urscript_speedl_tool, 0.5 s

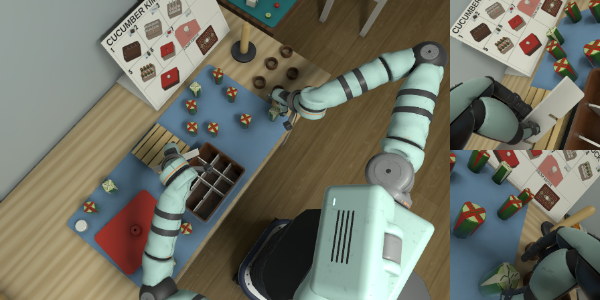R 176 1020 483, 0 100 0, -60 0 80, 28, tips 13 12 104, 13 67 106, 5 37 62. L -132 968 291, -1 100 0, 42 1 -91, 0, tips 13 -33 104, 18 -45 105, 4 -45 105. Base. Camera 1105, 1 95 31, 100 -1 0

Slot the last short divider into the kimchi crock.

speedl(in_tool([0.001, 0.000, 0.000, 0.00, 0.00, 0.00]), a=5) # right
rq_move(166) # right
set_thumb([0.000, 0.000, 0.000]) # right
set_index([0.000, 0.000, 0.000]) # right
set_middle([0.000, 0.000, 0.000]) # right
speedl(in_tool([0.036, 0.169, 0.013, -0.01, -0.01, 1.42]), a=5) # left
rq_move(255) # left
set_thumb([0.000, 0.000, 0.000]) # left
set_index([0.000, 0.000, 0.000]) # left
set_middle([0.000, 0.000, 0.000]) # left
set_base([0.000, 0.000, 0.000])
